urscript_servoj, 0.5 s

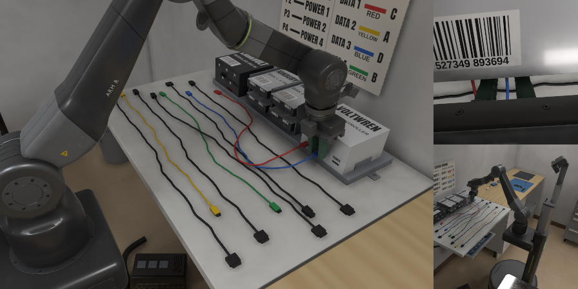R joints 4 50 68 1 52 -6, 684 -108 51, 17 0 -99, 1 -100 0, 21. Torso joints 490. Base. Camera 114 -567 575, 41 69 -59, 86 -51 1
servoj([0.0742, 0.8679, 1.1894, 0.0206, 0.9106, -0.0984])
rq_move(207)
set_torso([0.490])
set_base([0.000, 0.000, 0.0000])

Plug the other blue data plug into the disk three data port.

servoj([0.0766, 0.8551, 1.1911, 0.0292, 0.9208, -0.1398])
rq_move(205)
set_base([0.000, 0.000, 0.0001])
